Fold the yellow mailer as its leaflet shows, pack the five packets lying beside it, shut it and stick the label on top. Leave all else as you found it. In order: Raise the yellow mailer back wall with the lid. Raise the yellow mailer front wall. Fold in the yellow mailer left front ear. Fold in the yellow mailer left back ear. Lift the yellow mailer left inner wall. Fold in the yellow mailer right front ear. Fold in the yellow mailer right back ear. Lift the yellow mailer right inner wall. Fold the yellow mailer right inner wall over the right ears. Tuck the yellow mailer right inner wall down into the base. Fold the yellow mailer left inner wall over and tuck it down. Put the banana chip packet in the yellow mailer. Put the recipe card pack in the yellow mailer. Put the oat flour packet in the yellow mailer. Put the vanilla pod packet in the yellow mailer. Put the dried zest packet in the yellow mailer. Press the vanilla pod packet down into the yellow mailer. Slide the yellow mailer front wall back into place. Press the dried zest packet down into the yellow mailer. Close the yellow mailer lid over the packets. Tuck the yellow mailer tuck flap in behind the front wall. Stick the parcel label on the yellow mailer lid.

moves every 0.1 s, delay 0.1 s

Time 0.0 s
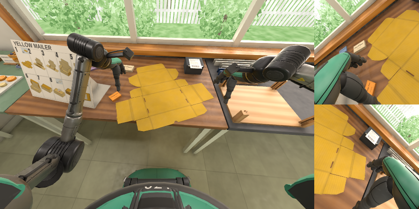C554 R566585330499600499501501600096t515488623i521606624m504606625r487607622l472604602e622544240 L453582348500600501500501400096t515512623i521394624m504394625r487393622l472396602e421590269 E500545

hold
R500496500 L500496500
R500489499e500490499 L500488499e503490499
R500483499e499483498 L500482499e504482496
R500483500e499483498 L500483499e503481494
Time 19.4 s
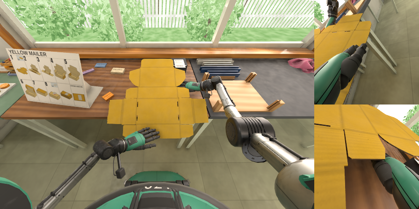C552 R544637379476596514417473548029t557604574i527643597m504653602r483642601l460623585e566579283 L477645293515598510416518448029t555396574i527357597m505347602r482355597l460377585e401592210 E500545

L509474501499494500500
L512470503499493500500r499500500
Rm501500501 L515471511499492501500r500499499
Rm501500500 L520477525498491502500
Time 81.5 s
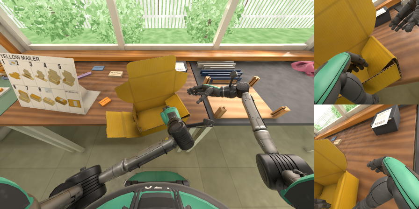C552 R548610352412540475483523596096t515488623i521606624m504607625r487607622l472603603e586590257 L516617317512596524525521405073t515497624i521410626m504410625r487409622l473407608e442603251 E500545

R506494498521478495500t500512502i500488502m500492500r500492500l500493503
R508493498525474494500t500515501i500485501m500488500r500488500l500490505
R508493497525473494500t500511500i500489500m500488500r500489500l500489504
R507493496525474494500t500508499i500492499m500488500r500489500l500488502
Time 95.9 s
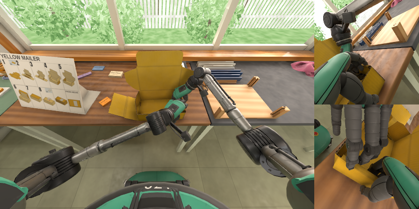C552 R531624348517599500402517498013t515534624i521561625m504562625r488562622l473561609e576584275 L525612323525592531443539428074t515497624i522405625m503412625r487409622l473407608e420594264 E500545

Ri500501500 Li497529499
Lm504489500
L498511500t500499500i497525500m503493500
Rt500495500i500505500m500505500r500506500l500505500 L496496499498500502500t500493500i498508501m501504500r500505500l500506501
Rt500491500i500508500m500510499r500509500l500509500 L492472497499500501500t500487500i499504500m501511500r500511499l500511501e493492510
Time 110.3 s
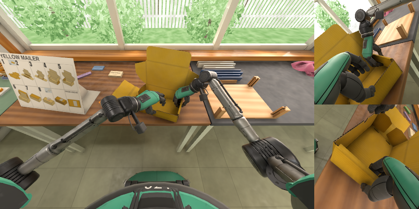C552 R531622344511599497403512523003t516540622i522559624m503558624r488557622l473558610e579588267 L497598322529592526431540439036t515476623i521426625m504424625r487424622l473422609e396586254 E500545

R500503501500497499500 L507495502499506504500i500499500m500501500
R500502503500494500500 L513499505498512507500e505489528
R499502505499493500500 L515500507498515508500e508487532
R499502506499493500500t503533481r501498499 L515499507498516508500t500501500
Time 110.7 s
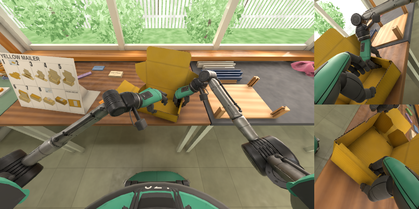C552 R531623345511599498402512518003t517540622i523559624m503556623r487554620l473557609e579587269 L500597323526594523424535446041t515481624i521425625m504425625r487424622l472422609e398584261 E500545

R499503506500493499500 L515499506499516508500
R499502506500493499500 L516498506499516508500
R499502505500493500500 L516499506498516508500
R499502505500493500500 L516499506498516508500
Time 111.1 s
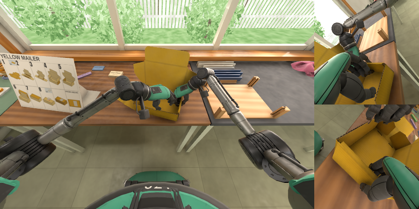C552 R531623347512599499401512509003t518540622i523559624m503556623r488553620l473557609e577585273 L506597325519597516409523465041t515481624i521425625m504425625r487424622l472422609e404579273 E500545

R499502505500492500500t501533481i497476489r500500501 L516500506499516508500
R499502506500492500500m501493497r500498500 L518501506499515508500
R499502505500493499500 L520503506499512507500
R499502505500493499500 L521506506499509505500
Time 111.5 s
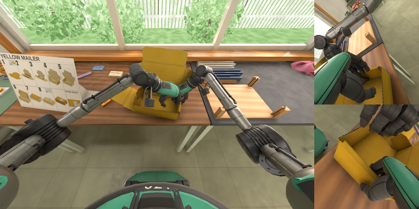C552 R530623350512599500401512498002t518540622i521559625m503555623r488553620l473557609e575583276 L513597327509599510401511488041t515481624i521425625m504425625r487424622l472422609e415575284 E500545

R499502505500493500500 L520510506500505503500
R499502505500493500500 L518511506500502501500
R500502503 L511507504
Rt500532482
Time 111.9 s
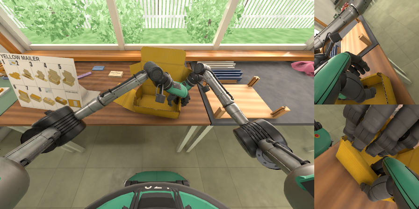C552 R530623352512599501401512488002t518540622i520560625m504555623r488551620l473557609e573581279 L522601330505600509400505497041t515481624i521425625m504425625r487424622l472422609e425574289 E500545

L500500500
hold
L498501501500501500500
L490505505500509500500
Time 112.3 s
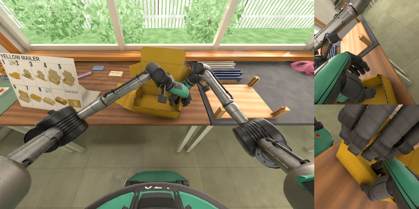C552 R530623352512599502402512487002t518540622i520560625m504555623r488551620l473557609e573580280 L523602330505599509400505497041t515481624i521425625m504425625r487424622l472422609e426574289 E500545

Rt499532482r500501500 L482509507500515499500
L486510506500511499500
L495511502
Rt498532482r500498499 L500511500
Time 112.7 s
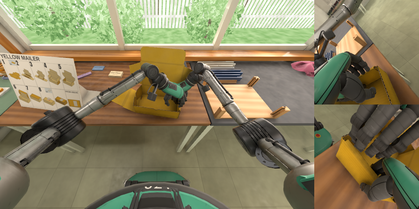C552 R530623352512599502402512487002t518540622i520560625m504555623r488552620l473557609e573580280 L518605332507599508401506512041t515481624i521425625m504425625r487424622l472422609e424574288 E500545

L500510500
L500506500
hold
Lm500499501
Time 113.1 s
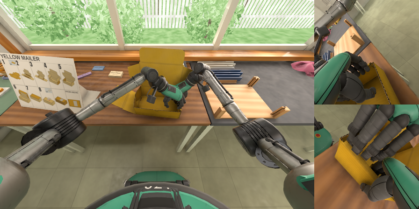C552 R530623352512599502402512487002t517540622i520559625m504556623r488552620l473557609e573580280 L518608332507599508401506512041t515481624i521425625m504426625r487424622l472422609e424575287 E500545

Lm500498501
hold
L501497500
L502493500
Rt497532482i500476488m501492496 L505491500
L506492500
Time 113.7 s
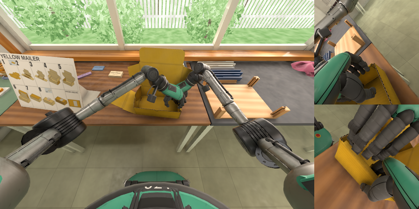C552 R530623352512599502402512487002t517540622i520559625m504556623r488552620l473557609e573580280 L518607332507599508401506512042t515481624i521425625m504424625r487424622l472422609e424575288 E500545

L504496500m500501500
hold
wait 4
L501499501
hold
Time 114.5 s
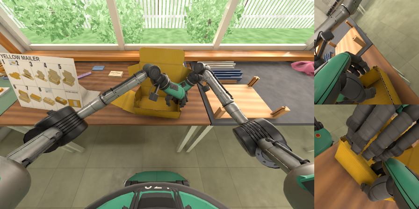C552 R530623352512599502402512487003t516540622i520559624m504556623r488552620l473557609e573580280 L520605332507599508401506512041t515481624i521425625m504425625r487424622l472422609e425574289 E500545

hold
Rt496532482r501497499
hold
L500502500
L500506500
L499508500
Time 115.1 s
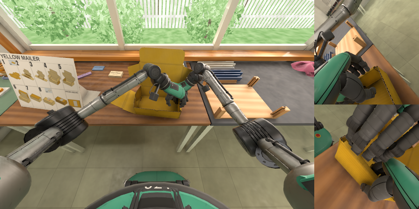C552 R530623352512599502402512487003t516540622i520559624m504555623r488551620l473557609e573580280 L520605332507599508401506512041t515481624i521425625m504425625r487424622l472422609e426574289 E500545

L499509500
L499509500
Lm500499500
hold
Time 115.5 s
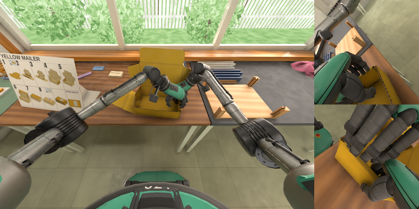C552 R530623352512599502402512487003t516540622i520559624m504555623r489551620l473557609e573580280 L520607332508599508401507512041t515481624i521424625m504426625r487424622l472422609e426575288 E500545

hold
Rt494525487i500482492m501494497r500498499 Li501502501m500498501
Rt492518492i501486495m501496499r500499499
Rt493511496i501490497m501499500
Rt495507498i501493498m500500501r499500500 Lm500497501
Rt496505498i500495498m500501500r499501500 Li500504499
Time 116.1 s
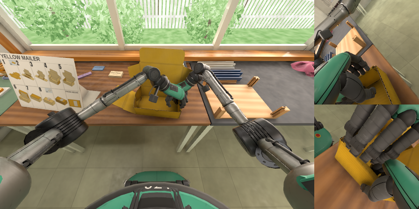C552 R530623352512599502402512487004t515538623i521560625m505556624r488552620l473557609e573580280 L520607332509599508401508512042t515481624i521423626m504426625r487424622l472422609e425575288 E500545

Rt497503499i500496499m500502501
R501502501t497502499r500502501 Li500505499m500496502
Rt497501499i500497499r500503502
Rt498500500m499500500 Lm500495502
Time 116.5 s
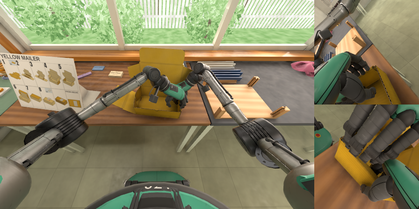C552 R530623352512599502402512487007t514537623i521560625m505558625r487553620l473557609e573580280 L520607332509599508401508512042t515481624i521423626m504427624r487424622l472422609e425575288 E500545

Rt499500500 Li500506499
Ri500498500 Lm500494502
L498508501497500502500i500507499m500494503
Rt501500500 L498508501495500503500m500493503
Rt501501500i500496499m500499500r500499500l500499500 L498509501495501503500
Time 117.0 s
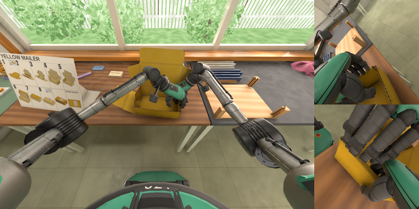C552 R530623352512599502402512487009t513536623i521561625m504558625r487555622l473557609e573580280 L520607332509599507401508512042t515481624i521423625m504427624r487424622l472422609e426575288 E500545

L498510501495501503500i499508499m500492503
Rt501503500 Lm500492504
Ri500497499 Li499509499m500491504
hold
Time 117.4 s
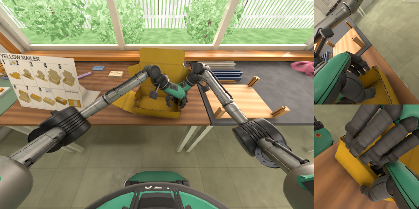C552 R530623352512599502402512487008t514536624i521561625m504557625r487554622l473556609e573580280 L520607332508600502401508513041t515481624i521423625m504427624r487424622l472422609e428574289 E500545

Rt501502499 Lm500490504
Li499510499
Rt500501500i500499500 Lm500489505
Rt500499500i500501500m500501500r500501500l500501500 Lm500488505
Rt500498500m500502500r500502500l500502500
Rt500498500i500502500m500503500r500503500l500503500 Li500511498m500487504
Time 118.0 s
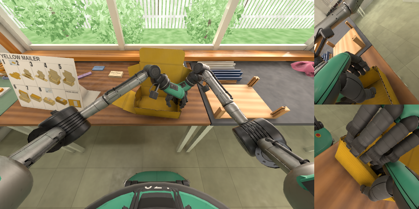C552 R530623352512599502402512487009t515536624i521562625m504558625r487555622l473557609e573580280 L520607333508600502401508513041t515481624i521424626m504427625r487424622l472422609e428574289 E500545

Rt500497500i500502500m500503500r500503500l500503500
Rt500493500i500506500m500507500r500507500l500507500 Lm500486504
Rt500489500i500511499m500510500r500509500l499513500
Ri500509500m500509500r500510500 L498511500499500503500i500511497m499485504
